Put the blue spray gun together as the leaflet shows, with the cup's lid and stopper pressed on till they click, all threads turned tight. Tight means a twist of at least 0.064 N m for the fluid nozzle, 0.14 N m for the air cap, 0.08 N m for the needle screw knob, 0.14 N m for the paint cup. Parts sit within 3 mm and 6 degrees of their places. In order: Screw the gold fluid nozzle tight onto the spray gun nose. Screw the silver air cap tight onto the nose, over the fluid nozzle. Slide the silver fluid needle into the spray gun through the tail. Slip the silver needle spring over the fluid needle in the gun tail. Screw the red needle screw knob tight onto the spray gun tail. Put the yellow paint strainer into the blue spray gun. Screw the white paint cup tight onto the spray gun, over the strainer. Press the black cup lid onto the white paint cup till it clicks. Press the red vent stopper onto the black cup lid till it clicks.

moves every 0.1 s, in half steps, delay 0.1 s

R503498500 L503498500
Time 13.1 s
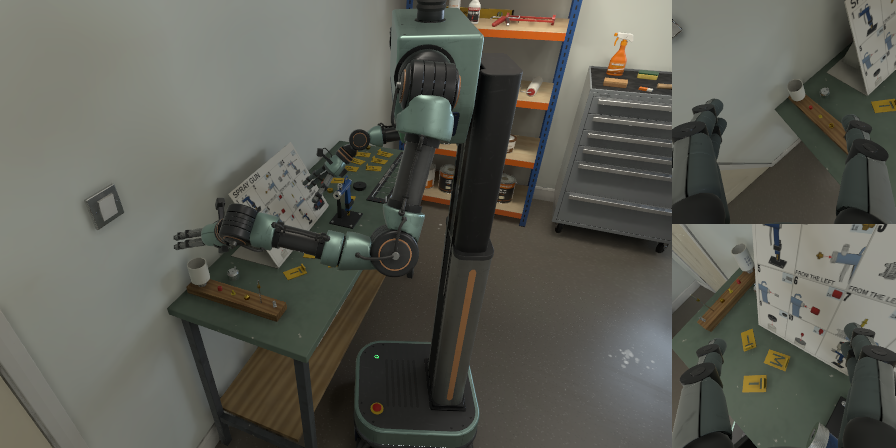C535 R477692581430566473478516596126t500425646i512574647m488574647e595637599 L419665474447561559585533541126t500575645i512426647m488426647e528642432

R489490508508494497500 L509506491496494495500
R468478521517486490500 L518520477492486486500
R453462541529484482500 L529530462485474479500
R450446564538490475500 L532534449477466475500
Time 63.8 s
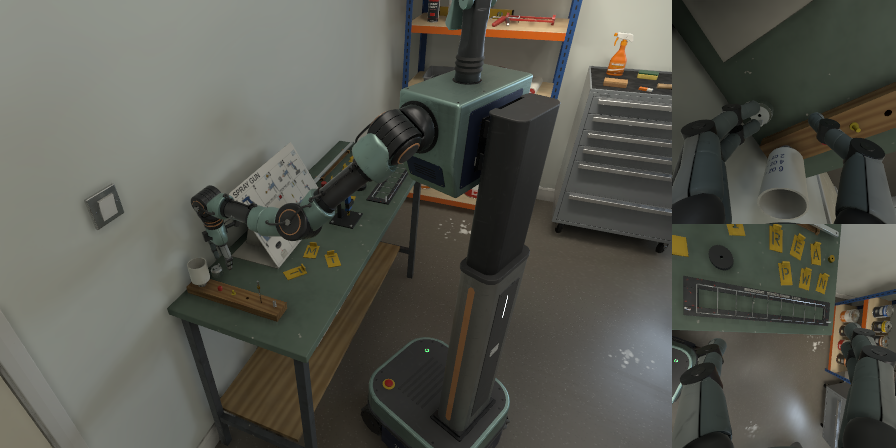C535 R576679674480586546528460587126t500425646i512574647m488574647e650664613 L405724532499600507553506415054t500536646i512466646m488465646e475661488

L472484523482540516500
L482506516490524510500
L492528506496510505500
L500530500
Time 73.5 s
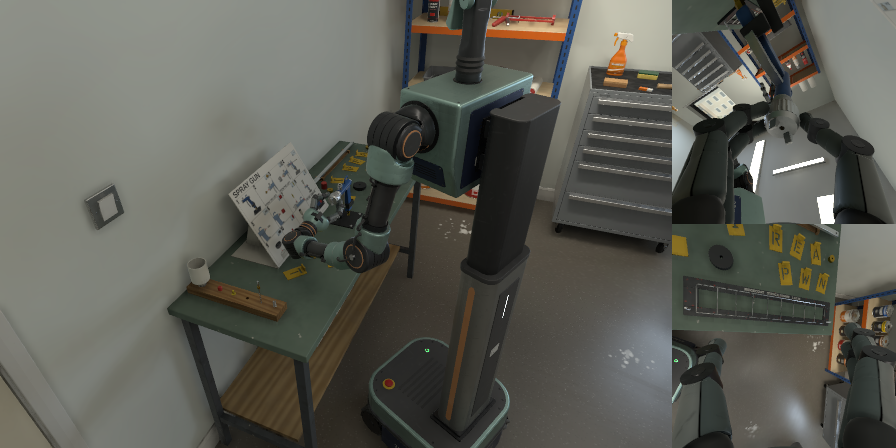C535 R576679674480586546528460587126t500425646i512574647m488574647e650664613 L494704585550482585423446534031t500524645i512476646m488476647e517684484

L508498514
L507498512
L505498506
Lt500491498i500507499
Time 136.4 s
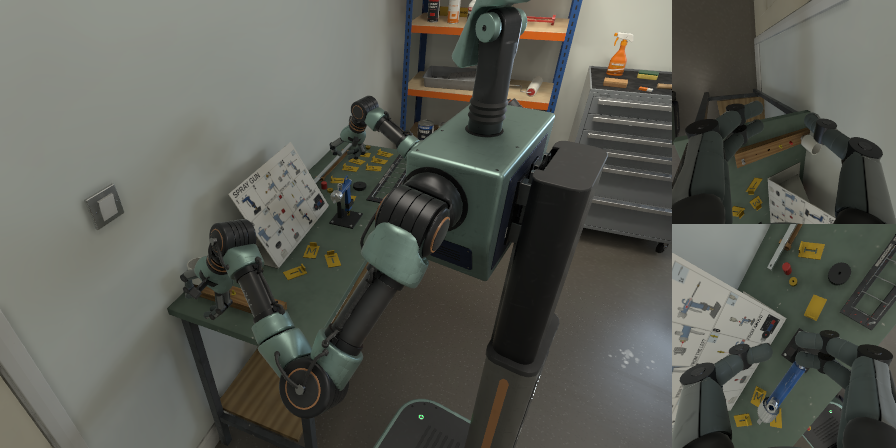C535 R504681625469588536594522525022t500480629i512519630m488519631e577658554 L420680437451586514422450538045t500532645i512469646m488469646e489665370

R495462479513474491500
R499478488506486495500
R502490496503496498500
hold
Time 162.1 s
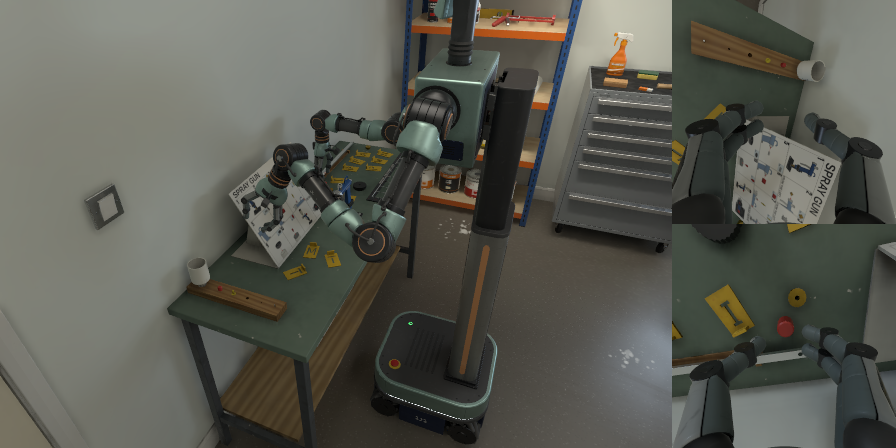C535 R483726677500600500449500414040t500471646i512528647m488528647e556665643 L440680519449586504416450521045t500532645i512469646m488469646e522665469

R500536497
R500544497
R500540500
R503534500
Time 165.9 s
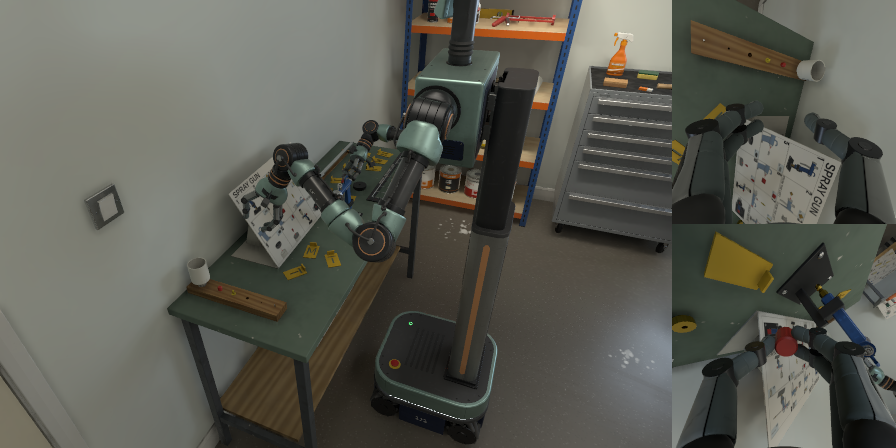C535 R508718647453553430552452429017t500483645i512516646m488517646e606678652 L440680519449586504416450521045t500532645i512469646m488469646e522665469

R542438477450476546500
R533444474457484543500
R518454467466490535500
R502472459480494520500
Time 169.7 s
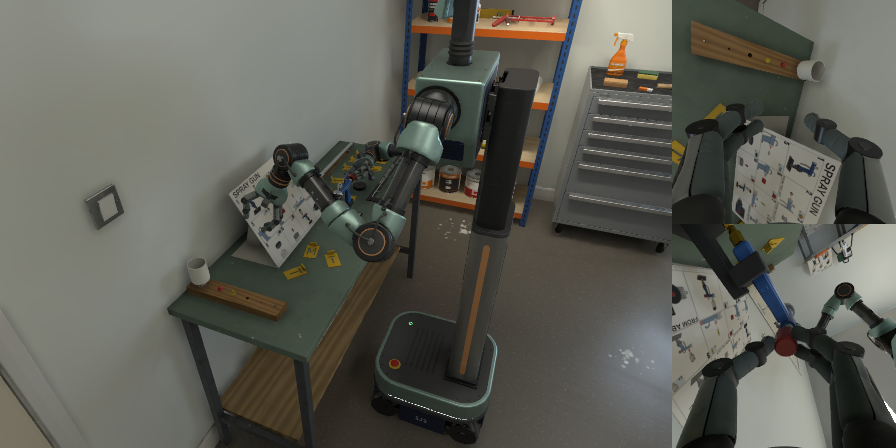C535 R513705628459500409582457463017t500483645i512516646m488517646e603681644 L440680519449586504416450521045t500532645i512469646m488469646e522665469

R503484518
R500488510
hold
hold
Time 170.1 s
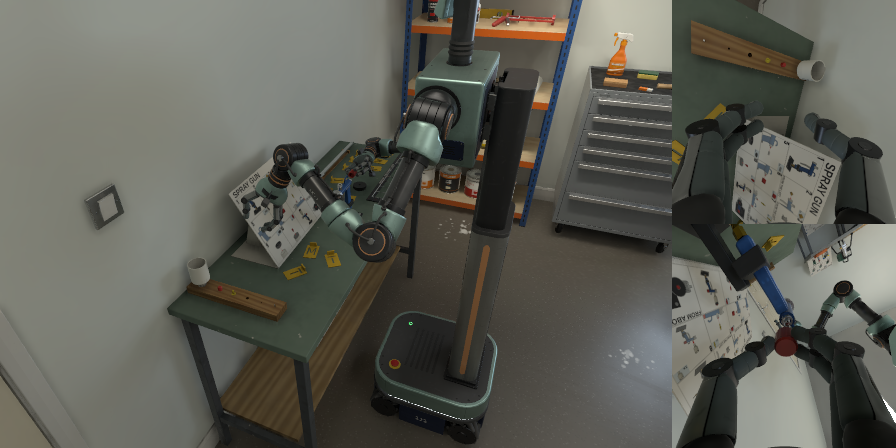C535 R513703632459500409582456463017t500483645i512516646m488517646e604680647 L440680519449586504416450521045t500532645i512469646m488469646e522665469

hold
R503506490
R501512482498500501500
R499510478
R496502481
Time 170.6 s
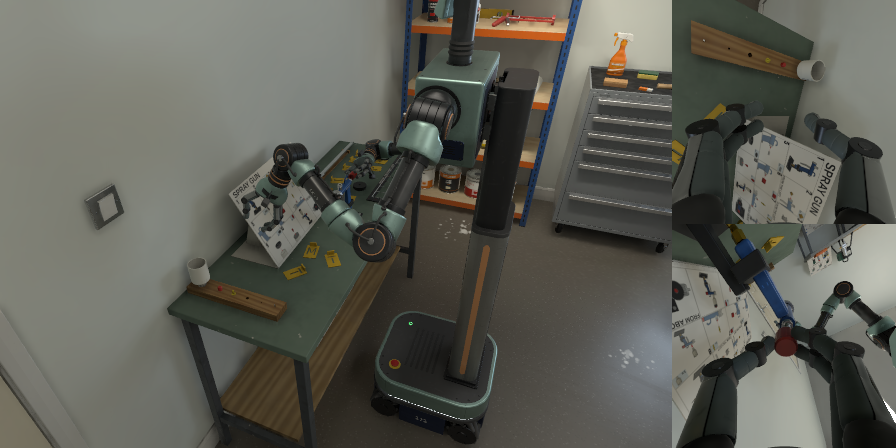C535 R513705629459499409582457463017t500483645i512516646m488517646e604681645 L440680519449586504416450521045t500532645i512469646m488469646e522665469

R495498484
R497498485
R497498485
R497498485
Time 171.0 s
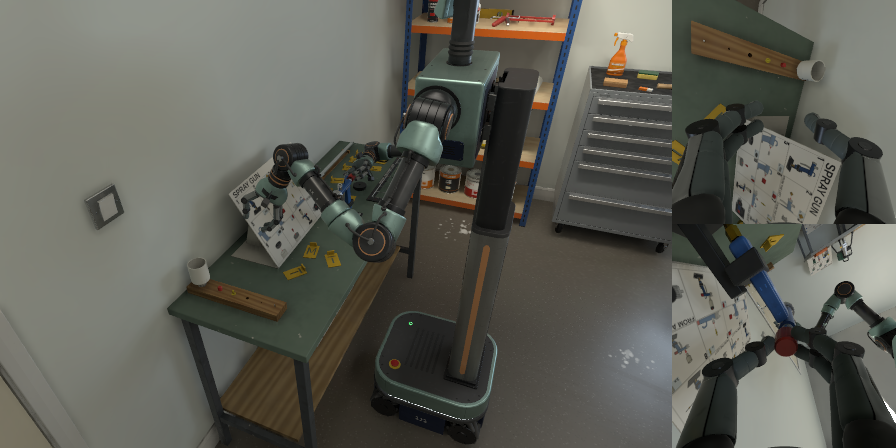C535 R512705626459499409582457463017t500483645i512516646m488517646e603682643 L440680519449586504416450521045t500532645i512469646m488469646e522665469

R497500485
R496500488
R499498491
hold
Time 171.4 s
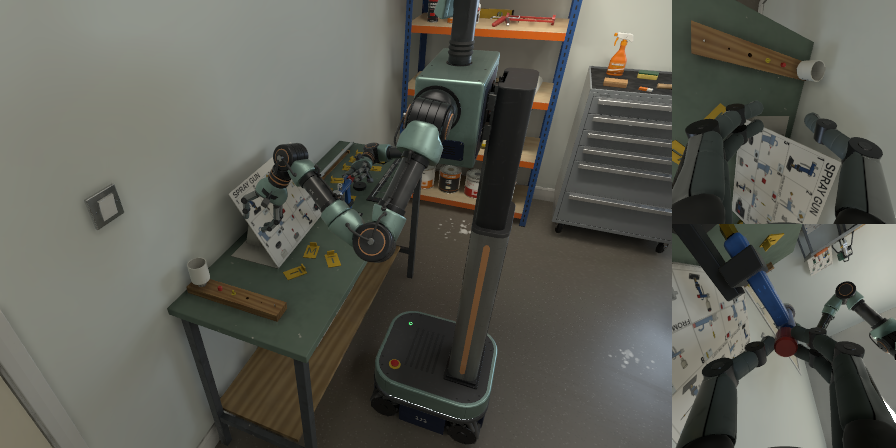C535 R511705623459500409582457463017t500483645i512516646m488517646e602682641 L440680519449586504416450521045t500532645i512469646m488469646e522665469

hold
hold
R503498500
R502498503
R502498503
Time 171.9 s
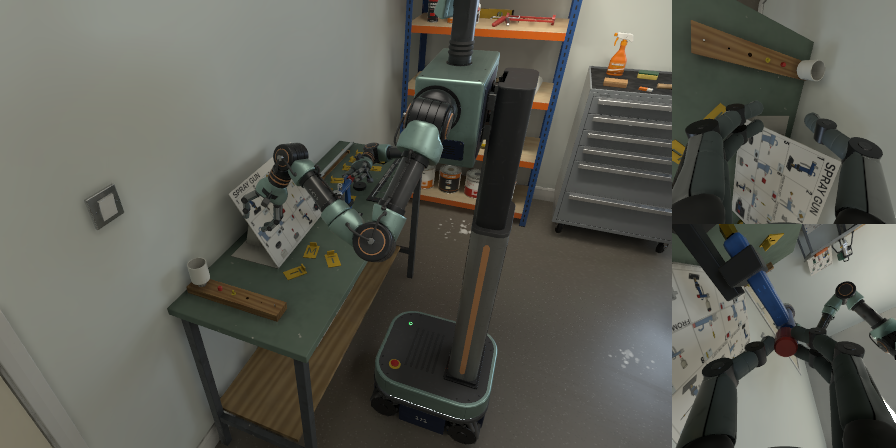C535 R511705624459499409582456463017t500483645i512516646m488517646e602682641 L440680519449586504416450521045t500532645i512469646m488469646e522665469

hold
hold
R503498500
R504498502
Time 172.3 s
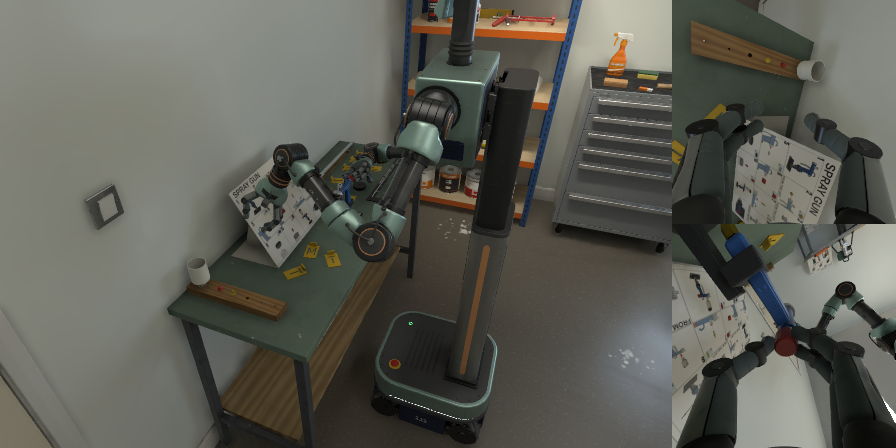C535 R511705624459500409582457463017t500483645i512516646m488517646e602682641 L440680519449586504416450521045t500532645i512469646m488469646e522665469

R508498511
R513498521
R513496528
R513496528
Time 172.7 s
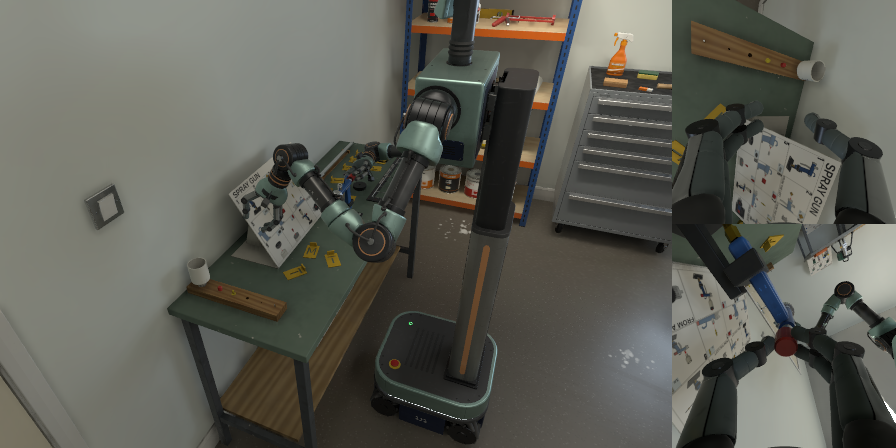C535 R513705627459500409582457463017t500483645i512516646m488517646e603682643 L440680519449586504416450521045t500532645i512469646m488469646e522665469

R508490524
R503484520
R500486510
hold
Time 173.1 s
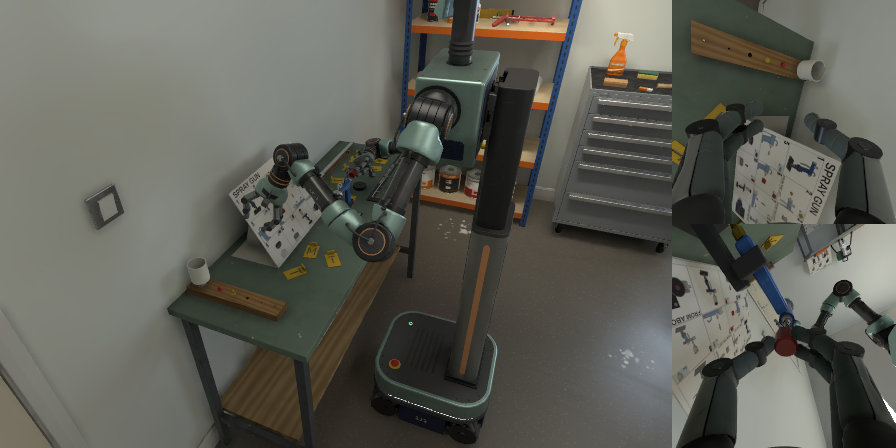C535 R514703632459500409582457463017t500483645i512516646m488517646e604681647 L440680519449586504416450521045t500532645i512469646m488469646e522665469

hold
hold
R503508490500498500500
R503518480
R499514478501498502500
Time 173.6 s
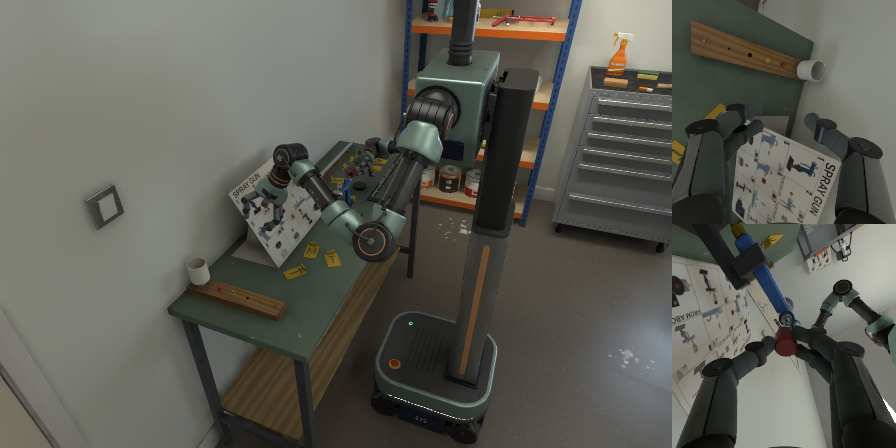C535 R514703631460500409582456464017t500483645i512516646m488517646e603681646 L440680519449586504416450521045t500532645i512469646m488469646e522665469

R497504480
R495498484
R495498484
R497498485
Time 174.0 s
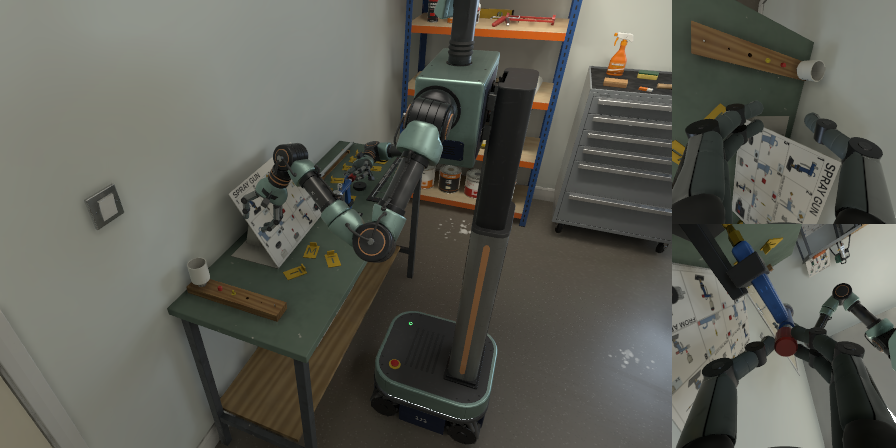C535 R513705627460500408583457464017t500483645i512516646m488517646e602682644 L440680519449586504416450521045t500532645i512469646m488469646e522665469

R497500485
R495500486
R495498486
hold
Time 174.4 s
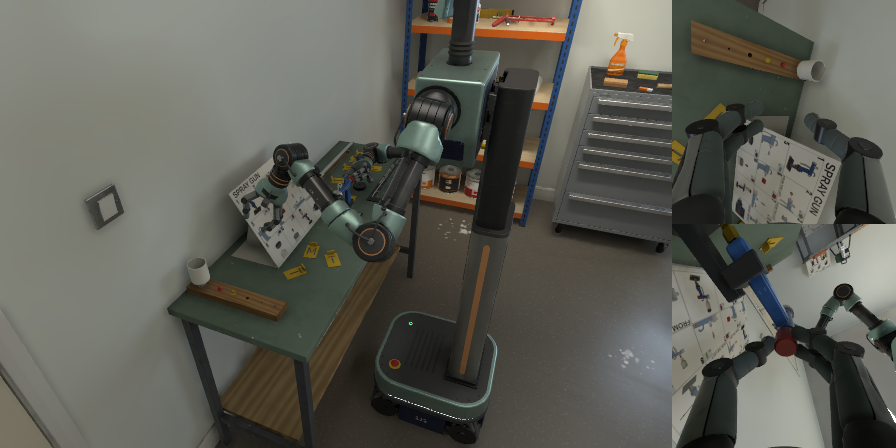C535 R511705624460500408583457464017t500483645i512516646m488517646e602682641 L440680519449586504416450521045t500532645i512469646m488469646e522665469

R501498494
hold
hold
R502496499
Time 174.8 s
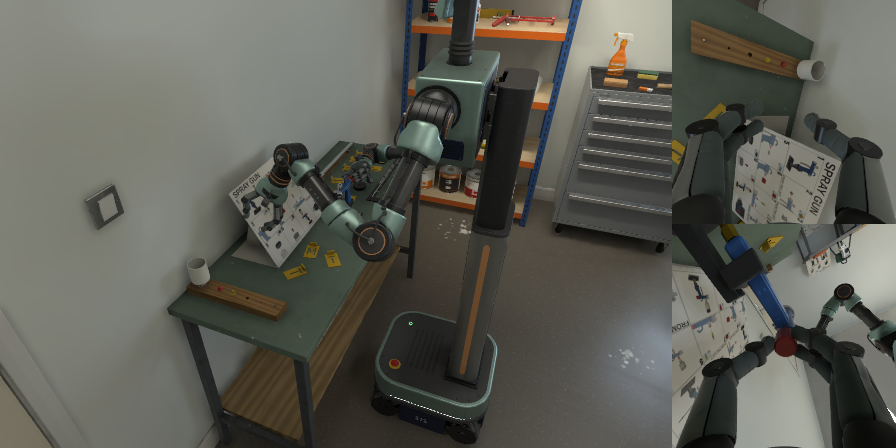C535 R511705623460500408583457464017t500483645i512516646m488517646e601682641 L440679519449586504416450521045t500532645i512469646m488469646e522665469

R504496502
R504498502
hold
hold
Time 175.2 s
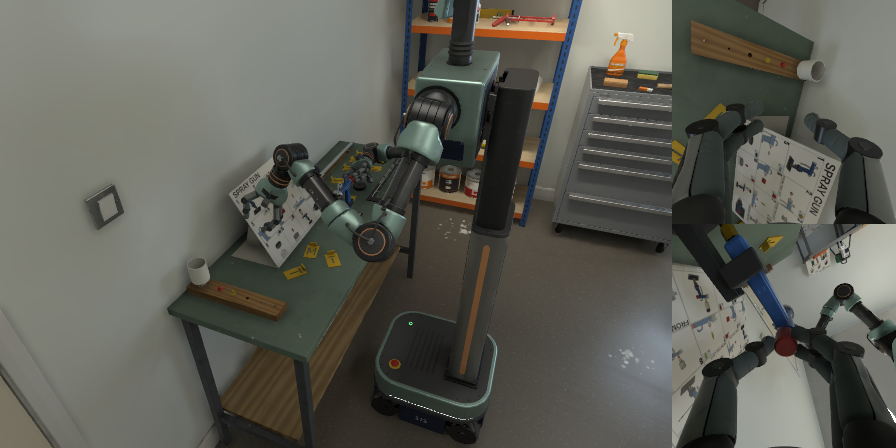C535 R511705624460500408583457464017t500483645i512516646m488517646e602682641 L440680519449586504416450521045t500532645i512469646m488469646e522665469

hold
hold
R505498511
R509496523
R513494528
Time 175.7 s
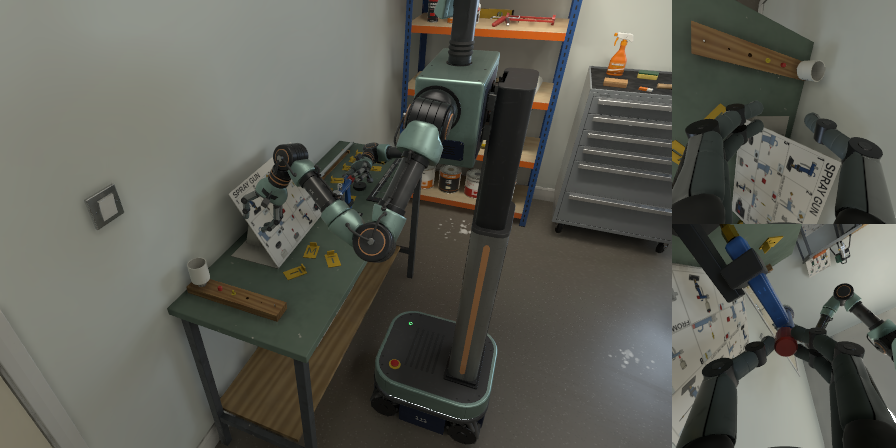C535 R512705624460500408583457464017t500483645i512516646m488517646e602682642 L440680519449586504416450521045t500532645i512469646m488469646e522665469

R513494528
R508488524
R501482519500500500500
R501486512
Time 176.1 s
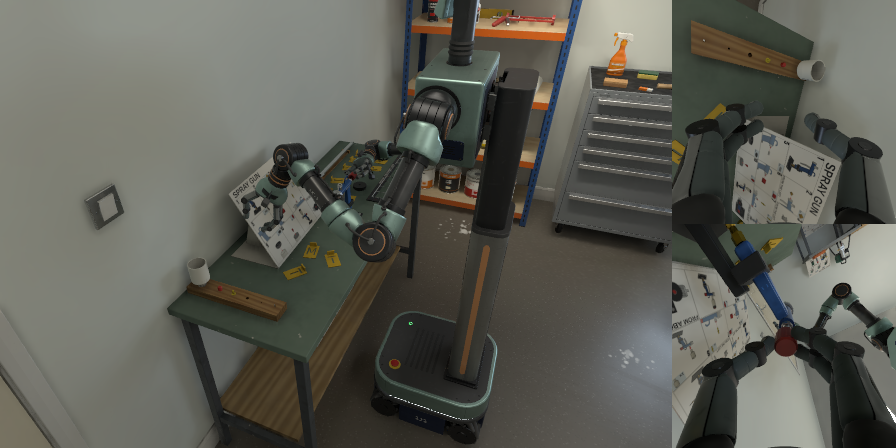C535 R514704630460500408583457464017t500483645i512516646m488517646e603681646 L440680519449586504416450521045t500532645i512469646m488469646e522665469

hold
hold
hold
R503506488499502498500
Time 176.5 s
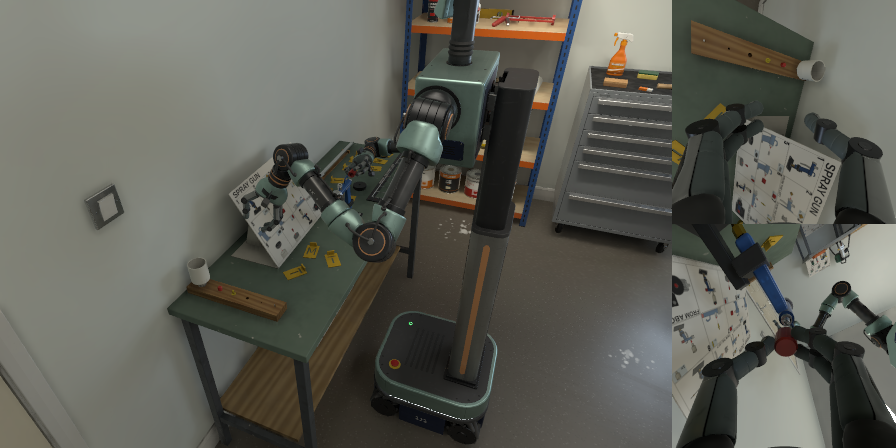C535 R513703632460500408583457464017t500483645i512516646m488517646e603680647 L440680519449586504416450521045t500532645i512469646m488469646e522665469

R505512476
R503510473499502498500
R497502480
R495500484
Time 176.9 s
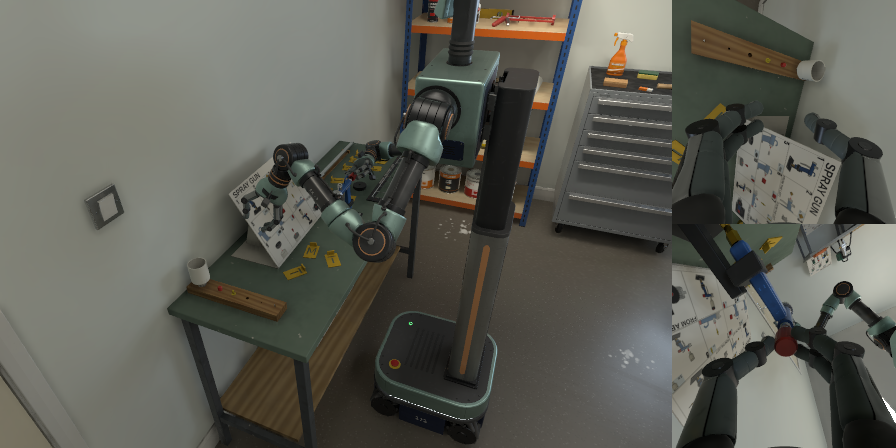C535 R513705627459500409582456463017t500483645i512516646m488517646e604681644 L440680519449586504416450521045t500532645i512469646m488469646e522665469

R494498485
R495498484
R497498485
R497500485
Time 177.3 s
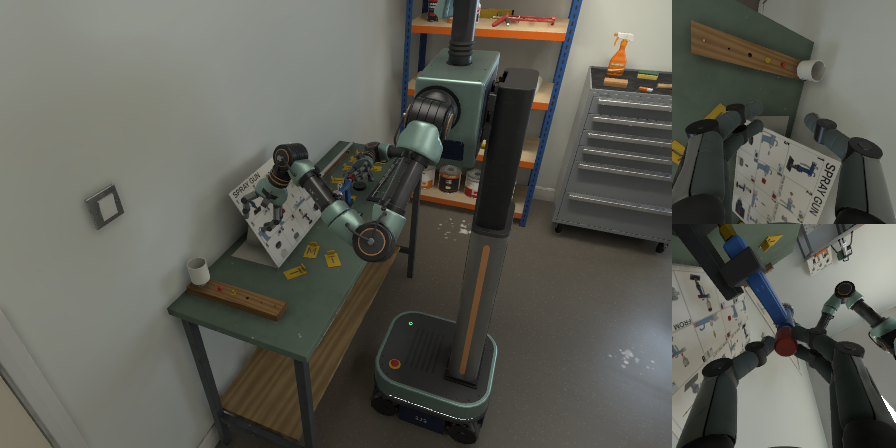C535 R512705624459500409582456463017t500483645i512516646m488517646e603682642 L440680519449586504416450521045t500532645i512469646m488469646e522665469

R496498488
R497498492
R500498497
hold
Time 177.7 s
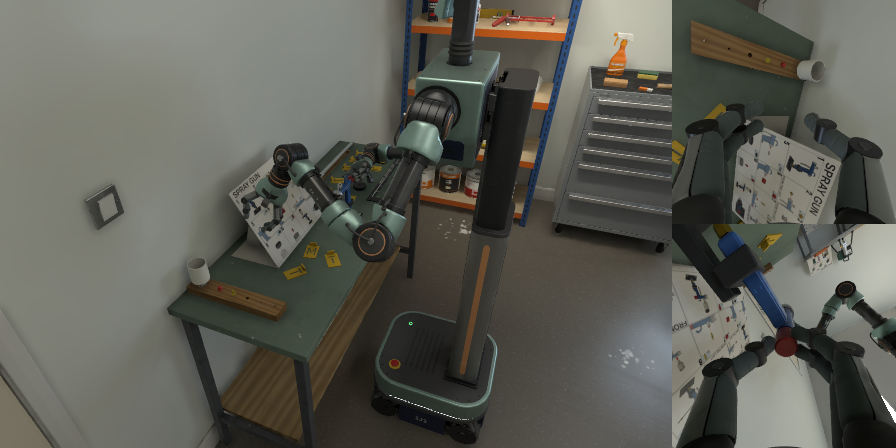C535 R511705622459500409582456463016t500483645i512516646m488517646e603683640 L440680519449586504416450521045t500532645i512469646m488469646e522665469

hold
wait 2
R502500499482500459500
R502500499464500417500t500509497m500493498
R502502496456500399500
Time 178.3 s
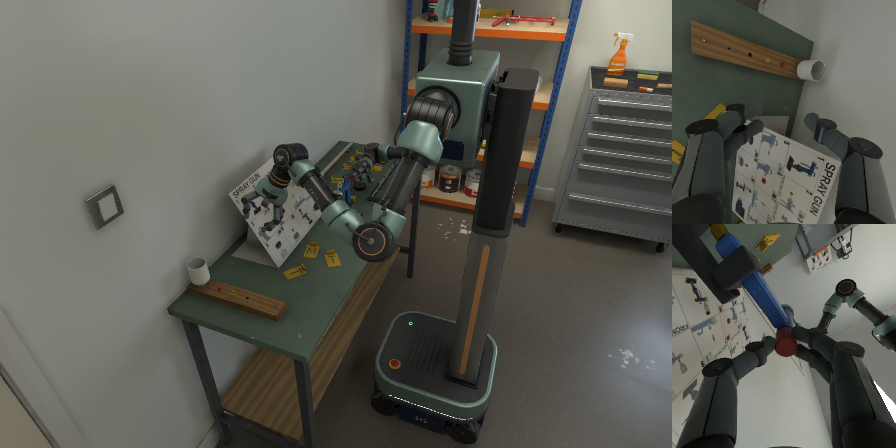C535 R511705622459500409577446466017t500483645i512516646m488517646e603683640 L440680519449586504416450521045t500532645i512469646m488469646e522665469

R502502496456500396500i500493498
R503502498456500396500
R503500498455500397500t500508497
R502500496455500397500
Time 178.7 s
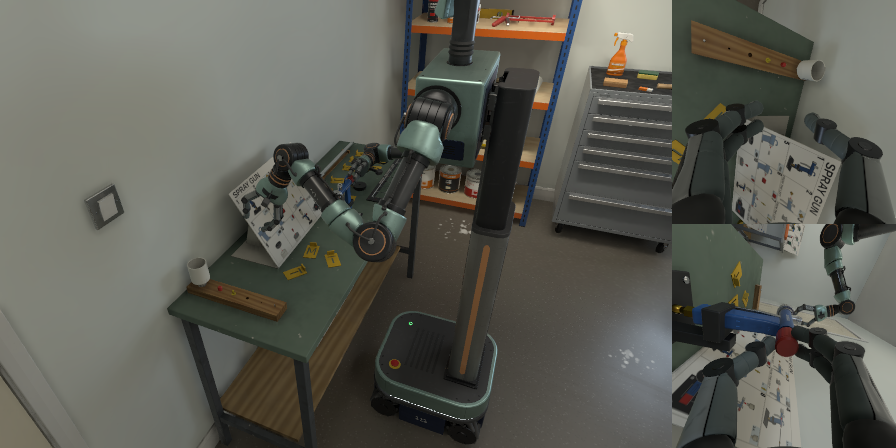C535 R512705622459500409517402492017t500483645i512516646m488518647e603683640 L440679519449586504416450521045t500532645i512469646m488469646e522665469

R502500496455500394500
R503500498456500396500
R503500498455500394500
R502500496455500397500
